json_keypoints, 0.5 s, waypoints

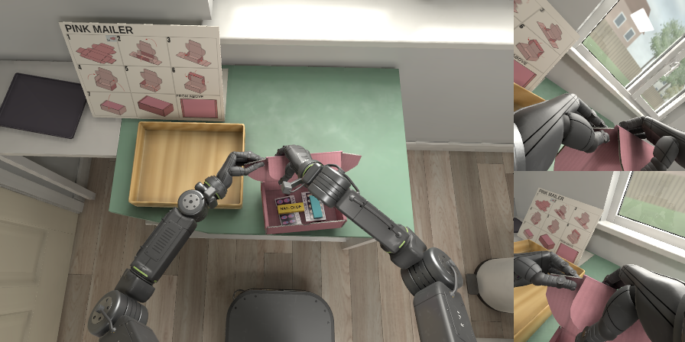R 555 47 946, -1 42 -91, 99 12 4, 45, tips 13 -5 104, 18 53 105, 4 52 103, -11 51 101, -23 59 92. L 559 97 955, 14 -99 -6, -99 -14 5, 0, tips 12 -34 104, 17 -43 106, 3 -42 104, -11 -40 102, -23 -42 91. Base. Camera 277 93 1829, 28 1 -96, 3 -100 0
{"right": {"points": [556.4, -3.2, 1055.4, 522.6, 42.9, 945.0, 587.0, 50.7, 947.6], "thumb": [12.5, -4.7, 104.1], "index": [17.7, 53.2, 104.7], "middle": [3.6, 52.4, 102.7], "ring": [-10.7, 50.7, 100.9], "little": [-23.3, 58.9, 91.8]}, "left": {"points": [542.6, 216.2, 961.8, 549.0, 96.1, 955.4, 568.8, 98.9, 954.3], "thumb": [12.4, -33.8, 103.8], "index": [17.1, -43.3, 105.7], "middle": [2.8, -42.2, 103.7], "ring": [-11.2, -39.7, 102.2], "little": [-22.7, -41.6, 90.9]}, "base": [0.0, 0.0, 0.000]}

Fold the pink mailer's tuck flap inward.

{"right": {"points": [557.2, -3.8, 1056.2, 508.1, 41.1, 945.4, 603.1, 52.1, 949.2], "thumb": [13.0, -10.2, 103.1], "index": [17.6, 77.8, 104.7], "middle": [3.5, 79.0, 105.1], "ring": [-9.8, 77.8, 102.4], "little": [-24.6, 86.8, 86.5]}, "left": {"points": [542.5, 216.3, 961.5, 548.0, 96.1, 954.6, 568.4, 98.9, 953.7], "thumb": [11.4, -69.4, 80.6], "index": [15.1, -11.7, 84.1], "middle": [3.5, -36.7, 101.1], "ring": [-9.6, -34.7, 99.9], "little": [-22.7, -42.1, 90.9]}, "base": [0.0, -0.2, 0.000]}
